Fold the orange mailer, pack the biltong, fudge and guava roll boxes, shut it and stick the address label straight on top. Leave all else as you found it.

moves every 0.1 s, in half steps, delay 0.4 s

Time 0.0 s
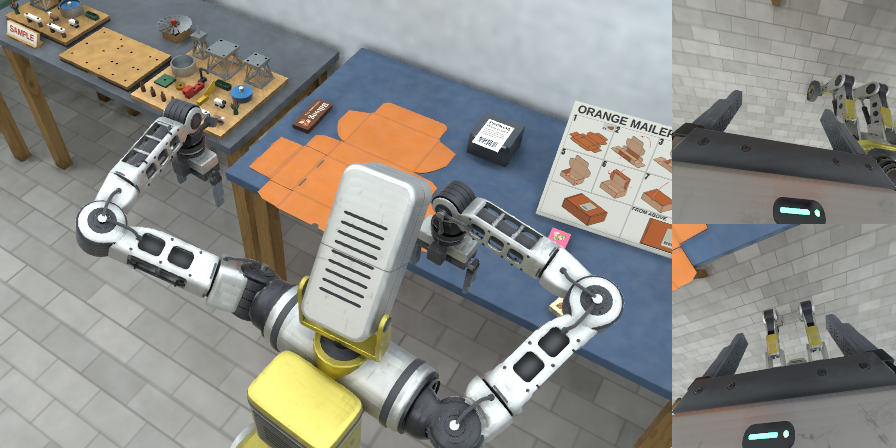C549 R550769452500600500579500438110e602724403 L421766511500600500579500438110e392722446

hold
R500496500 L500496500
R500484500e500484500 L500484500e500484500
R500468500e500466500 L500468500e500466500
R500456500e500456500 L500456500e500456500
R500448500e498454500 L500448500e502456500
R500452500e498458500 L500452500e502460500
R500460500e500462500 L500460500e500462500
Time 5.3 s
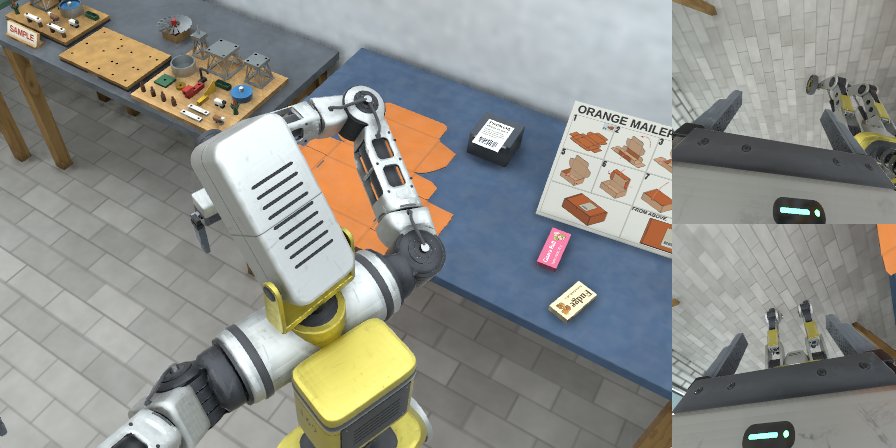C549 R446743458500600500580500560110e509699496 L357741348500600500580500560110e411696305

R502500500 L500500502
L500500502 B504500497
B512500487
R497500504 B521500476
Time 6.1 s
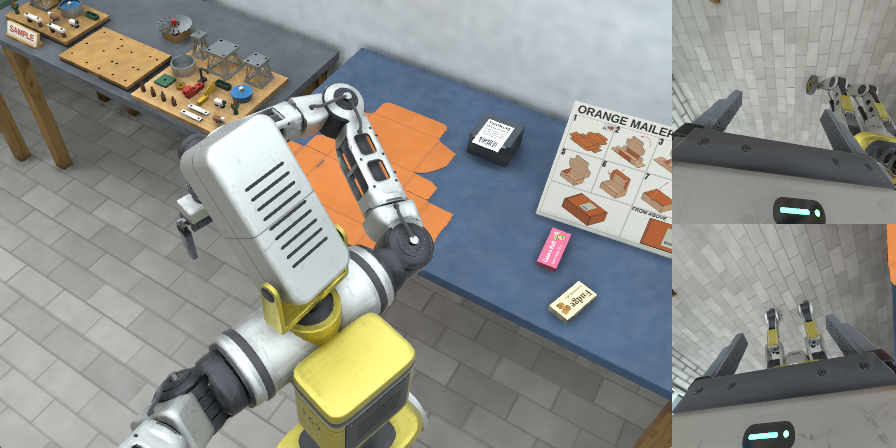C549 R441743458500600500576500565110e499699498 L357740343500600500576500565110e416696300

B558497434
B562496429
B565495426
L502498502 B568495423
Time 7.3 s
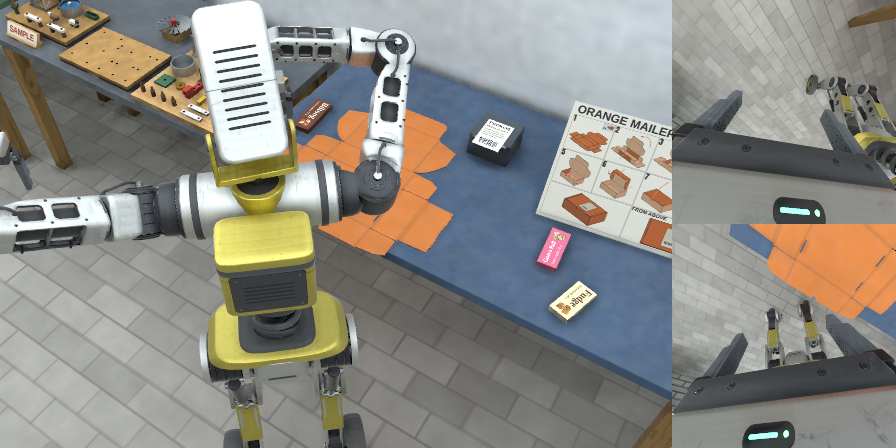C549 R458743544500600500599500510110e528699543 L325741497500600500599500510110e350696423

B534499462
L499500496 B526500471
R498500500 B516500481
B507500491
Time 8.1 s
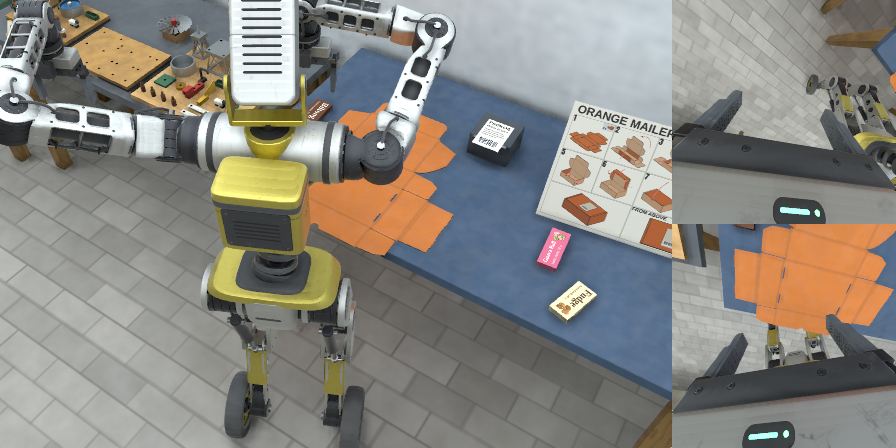C549 R482744576500600500599500484110e551699557 L340741564500600500599500484110e346696492

R500500498 B464502439
R500500498 L500500500 B460502433
B460502433
B463502438
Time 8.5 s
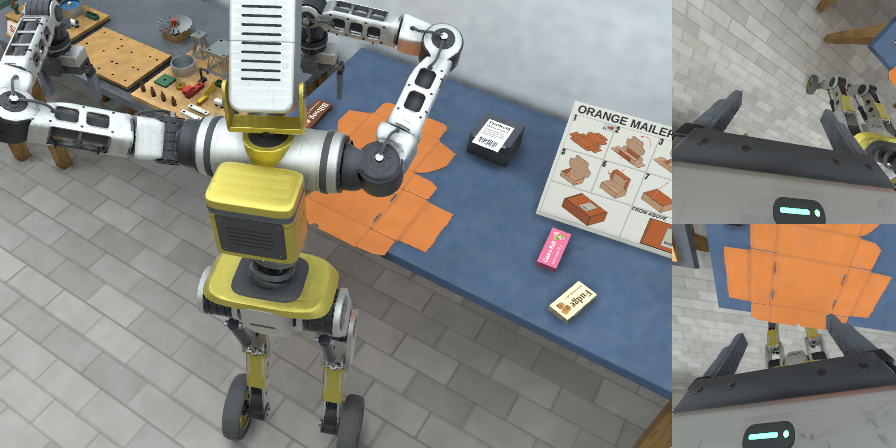C549 R487743567500600500597500477110e553699547 L345741567500600500597500477110e345696494

B469502447
B477502460
B486501476
L500500502
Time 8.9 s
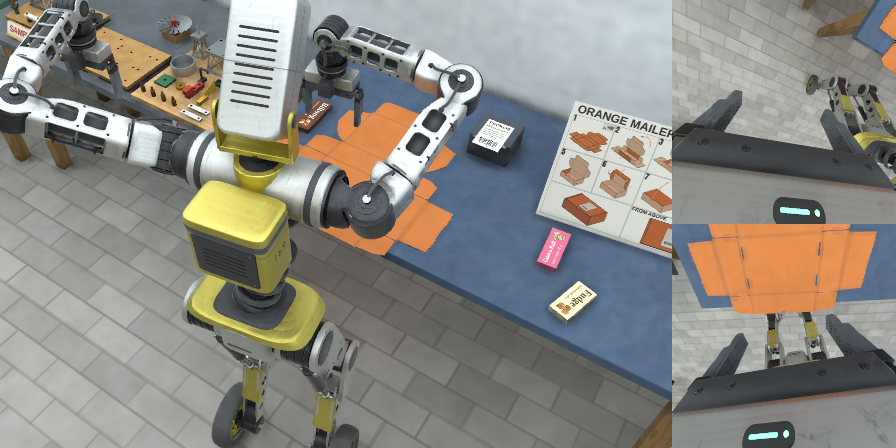C549 R497743544500600500591500458110e558699512 L358741572500600500591500458110e344696502

L498500500
R500500502
hold
hold
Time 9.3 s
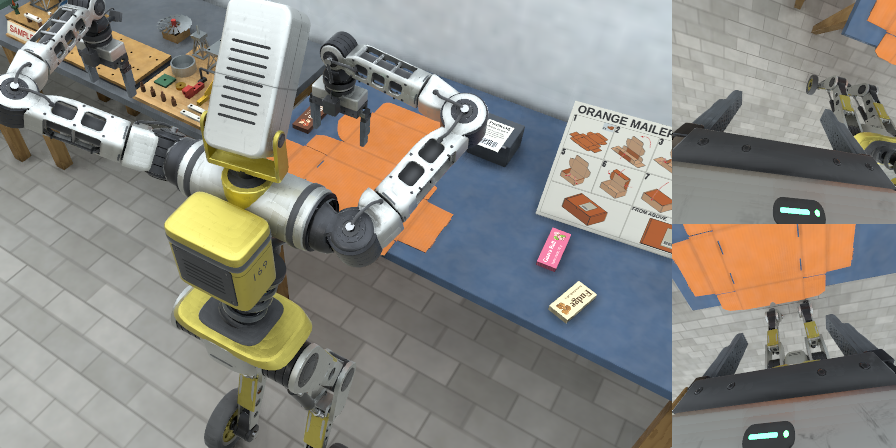C549 R500743531500600500586500448110e558699490 L365741574500600500586500448110e344696506

hold
hold
R498500500
R494502499499502504500
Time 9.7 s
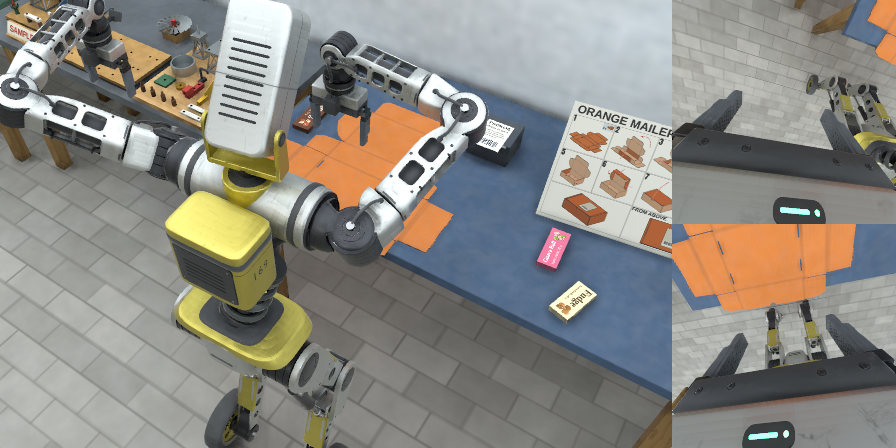C549 R500743532500600500586500449110e558699490 L364741574500600500586500449110e344696506

R486504497496506509500
R478506496493510515500e500498498
R469508494492514519500e500496498
R461508492489520524500e502500498
R452506493484524530500e502502498
R448502496481530533500e502504498
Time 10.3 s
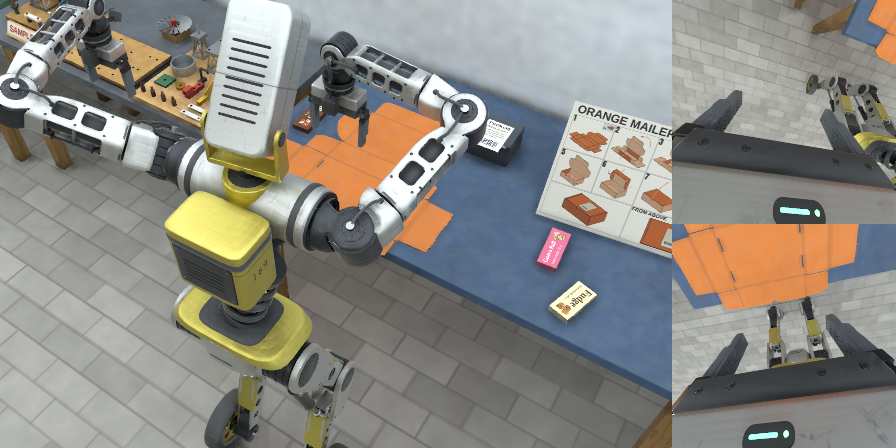C549 R499744532497600499585502447110e558699490 L364741574500600500586500449110e344696506

R439496498478536539500e505504497
R436490504476542542500e505504497
R435482512471548543500e504506499
R435474522467556546500e504506499
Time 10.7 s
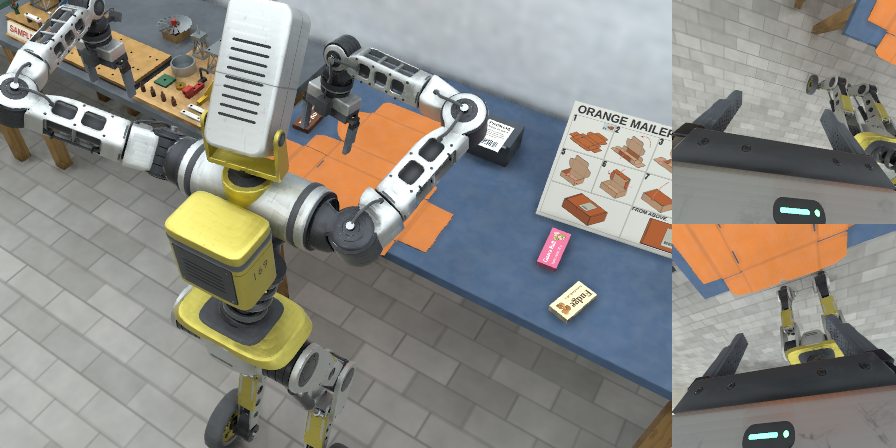C549 R490745530479597492575511435110e558699490 L364741574500600500586500449110e344696506

R440466537460562549500e507506497
R451460556456570550500e507506497
R465458575451576552500e507506495
R482460592447582553500e507508495
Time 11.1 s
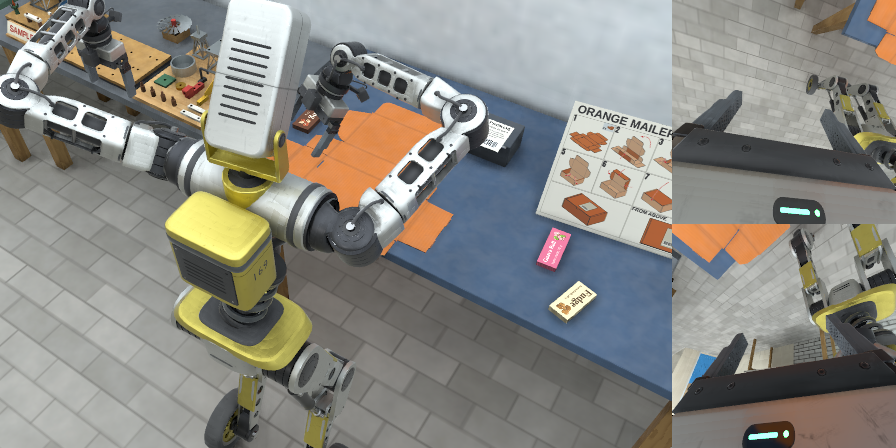C549 R476743531447584487546516413110e558700490 L364741574500600500586500449110e344696506

R507464611443586554500e507508495
R535476625438590555500e507506495
R564494633434594555500e507508497
R592516634432598554500e509510496
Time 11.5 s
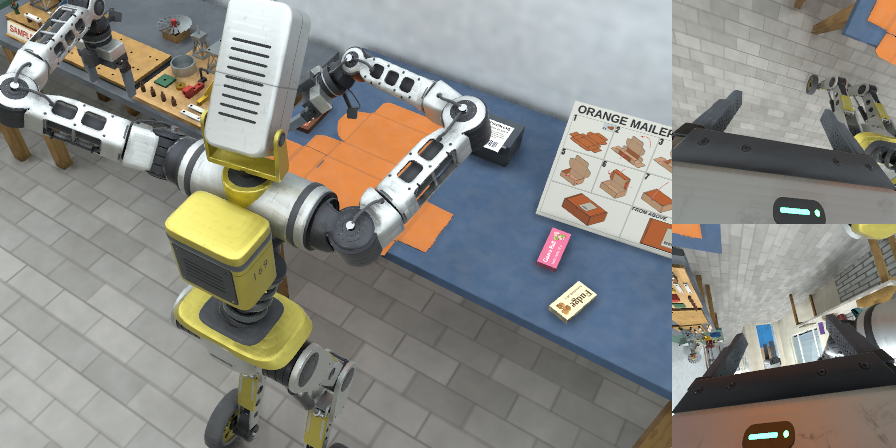C549 R465735543416555500494491401110e559701489 L364741574500600500586500449110e344696506

R622538627432602554500e507508495
R648562610432604554500
R655574585432604556500
R638568557438598559500
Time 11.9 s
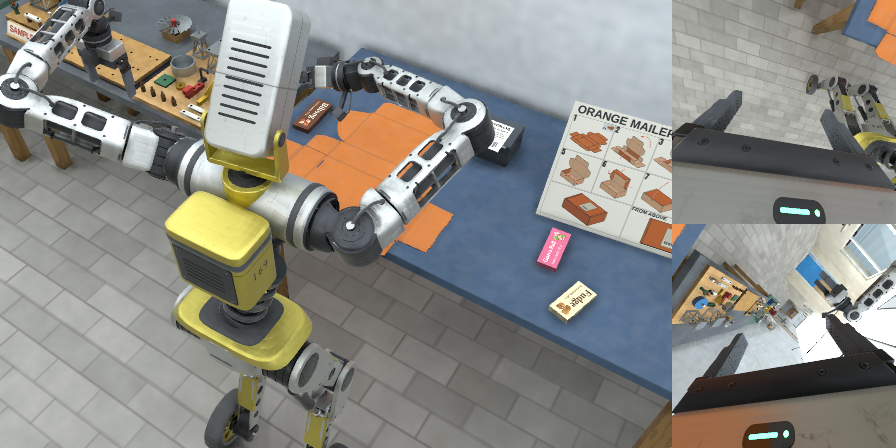C549 R472730569413528541451439438110e561702488 L364741574500600500586500449110e344696506

R605552535444590560500e497504506
R577546515447582563500e497506507
R556548497449576562500
R543554480450574558500
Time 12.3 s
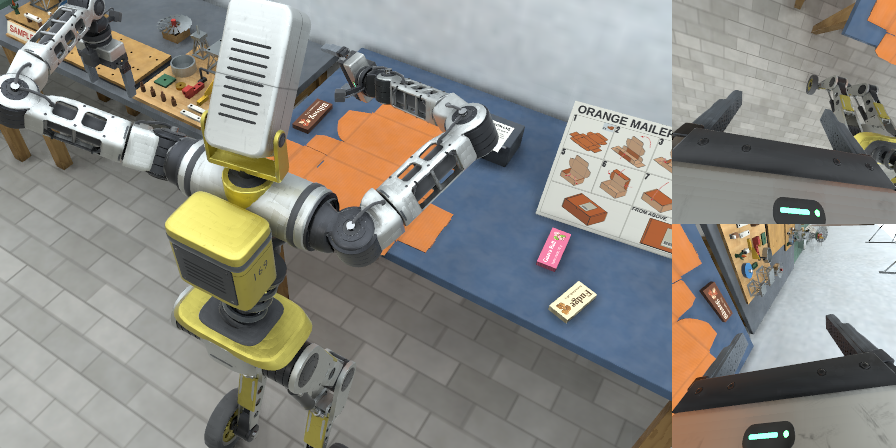C549 R501742593451532581467407516110e562703488 L364741574500600500586500449110e344696506

R529558465449570555500
R517556454447566551500e490498510
R507554444449562545500e488494510
R494546436449558541500e492500509
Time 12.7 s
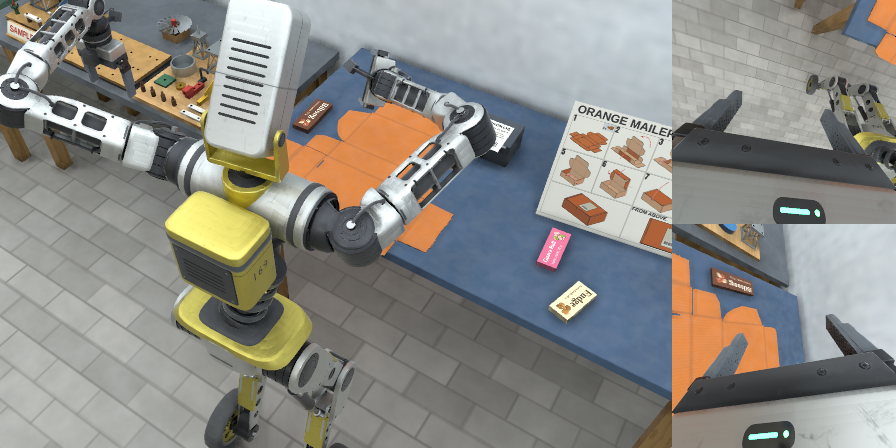C549 R520753597485552584534423554110e561704489 L364741574500600500586500449110e344696506

R489542431450554537500e494504509
R503540431448556535500
R546546442451566531500
R592554457461570525500e527546487
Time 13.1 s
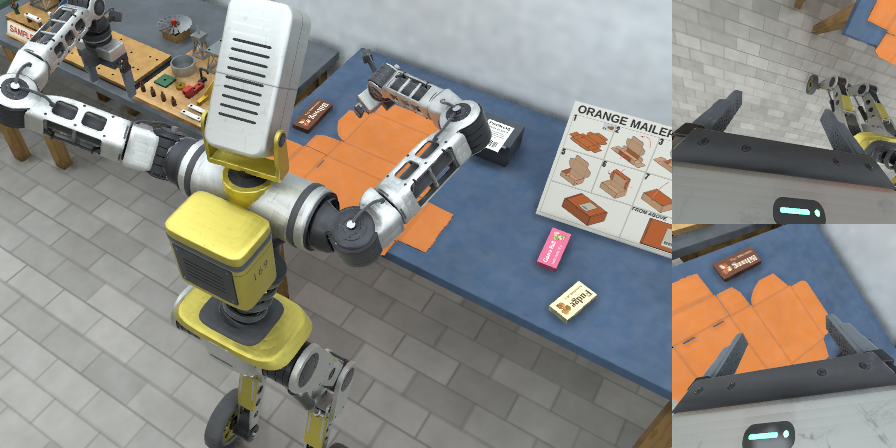C549 R524765587498578562583467545110e559705491 L364741574500600500586500449110e344696506

R613558463470564517500e532552482
R609556464475556512500e529548479
R593550463480548508500e524542480
R575544461482540507500e520534481
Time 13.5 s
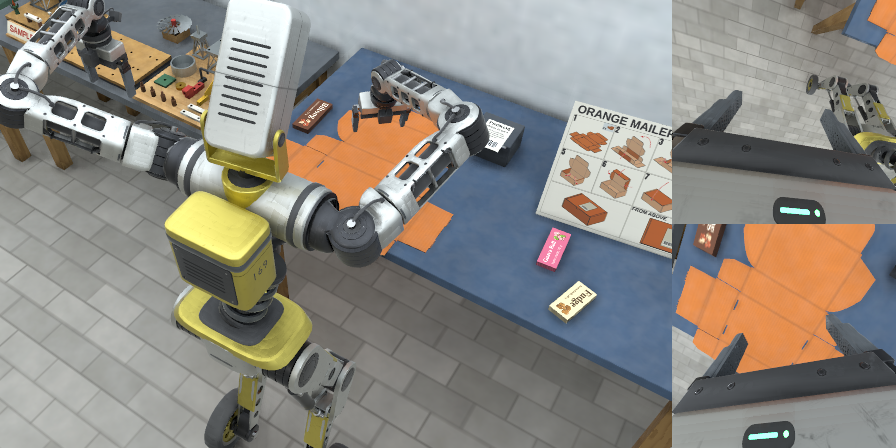C549 R527774573495595530600503507110e560707492 L364741574500600500586500449110e344696506

R559534467485532505500e513524486
R544526474489522502500e510520490
R528518481492514500500
R514508490496508501500
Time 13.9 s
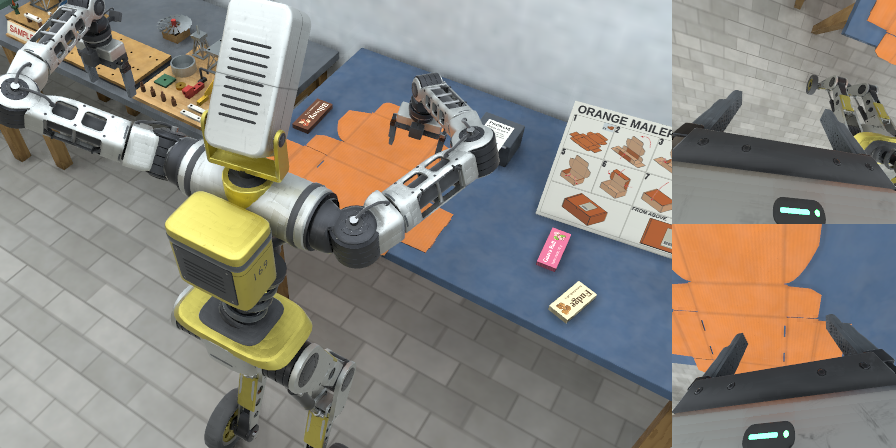C549 R550787564494599513592511462110e566718488 L364741574500600500586500449110e344696506

R505502497
hold
hold
hold
